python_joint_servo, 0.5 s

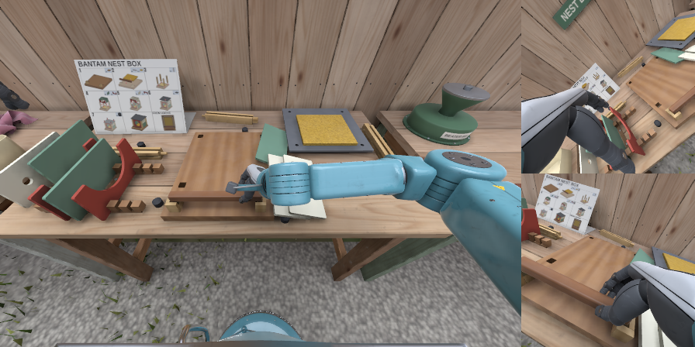R joints 82 22 -90 120 34 -76 110, 441 49 88, -2 43 -90, 100 0 -2, 18, tips 15 30 124, 24 63 125, 6 63 125. L joints 37 99 13 120 100 -89 32, 372 399 358, 0 0 -100, -100 0 0, 96, tips 15 12 123, 23 -106 124, 6 -106 125. Torso joints 290. Base. Head 0 48. Camera 154 0 493, 67 0 -74, 0 -100 0
right.servo_j([1.424, 0.387, -1.565, 2.091, 0.594, -1.334, 1.923])
right.gripper.move(0.018)
right.move_thumb(0.015, 0.030, 0.124)
right.move_index(0.024, 0.063, 0.125)
right.move_middle(0.006, 0.063, 0.125)
left.servo_j([0.637, 1.735, 0.232, 2.096, 1.752, -1.558, 0.555])
left.gripper.move(0.096)
left.move_thumb(0.015, 0.012, 0.123)
left.move_index(0.023, -0.106, 0.124)
left.move_middle(0.006, -0.106, 0.125)
torso.move(0.290)
base.move(0.000, 0.000, 0.000)
head.move(0.001, 0.838)

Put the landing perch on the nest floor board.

right.servo_j([1.417, 0.384, -1.619, 2.136, 0.459, -1.361, 1.977])
right.gripper.move(0.003)
right.move_thumb(0.018, 0.053, 0.116)
right.move_index(0.022, 0.050, 0.121)
right.move_middle(0.006, 0.053, 0.121)
left.servo_j([0.637, 1.738, 0.234, 2.094, 1.755, -1.558, 0.554])
torso.move(0.289)
